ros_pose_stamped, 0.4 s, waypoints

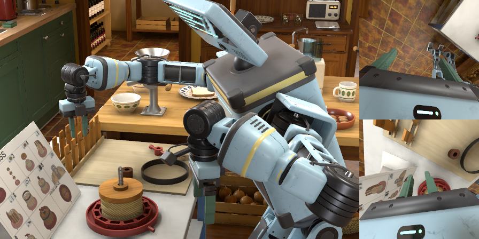R 586 -301 213, 1 0 -100, -95 -31 -1, 30. L 306 411 310, 0 0 -100, 0 -100 0, 110. Base. Camera 546 1473 944, -16 -92 -37, -98 17 0
right_pose: {position: {x: 0.5860, y: -0.3013, z: 0.2130}, orientation: {x: -0.809, y: 0.588, z: -0.002, w: 0.004}}
right_gripper: {position: 0.0299}
left_pose: {position: {x: 0.3060, y: 0.4108, z: 0.3104}, orientation: {x: 1.000, y: 0.000, z: -0.001, w: 0.001}}
left_gripper: {position: 0.1100}
base: {forward: 0.0000, left: 0.0000, turn_left: 0.000}

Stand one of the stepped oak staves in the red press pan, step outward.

right_pose: {position: {x: 0.6296, y: -0.3788, z: 0.1910}, orientation: {x: -0.591, y: 0.807, z: 0.000, w: 0.003}}
left_pose: {position: {x: 0.3060, y: 0.4111, z: 0.3105}, orientation: {x: 1.000, y: 0.000, z: -0.002, w: 0.000}}
base: {forward: 0.0000, left: 0.0001, turn_left: 0.000}
